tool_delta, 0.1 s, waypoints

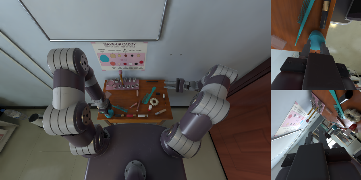R 229 607 439, -94 24 25, 3 77 -64, 23. L -206 710 266, 0 100 1, -6 1 -100, 36. Base. Head 0 57. Camera 1540, 0 84 54, 100 0 0

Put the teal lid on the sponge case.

R500500500 L500502498500500500501 B500500500 E501500
